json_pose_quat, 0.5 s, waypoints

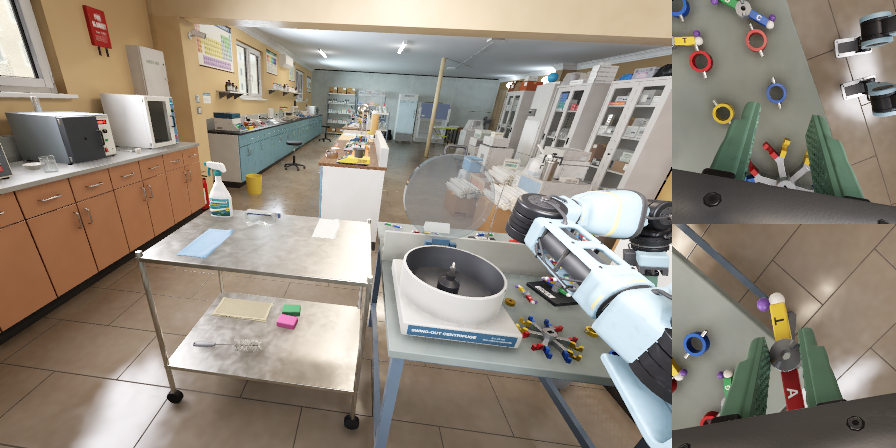R 525 -301 154, 23 -11 -97, -47 -88 -1, 23. L 475 1 220, -14 -29 -95, -91 42 1, 36. Base. Camera -294 649 618, 89 21 -40, 25 -97 6
{"right": {"position": [0.525, -0.301, 0.154], "rotation": [0.027, 0.962, -0.241, 0.126], "gripper": 0.023}, "left": {"position": [0.475, 0.001, 0.220], "rotation": [0.139, 0.534, -0.830, 0.083], "gripper": 0.036}, "base": [0.000, 0.000, 0.000]}

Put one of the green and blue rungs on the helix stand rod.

{"right": {"position": [0.525, -0.301, 0.153], "gripper": 0.000}, "left": {"position": [0.479, -0.079, 0.153], "rotation": [0.184, 0.724, -0.632, 0.208]}}
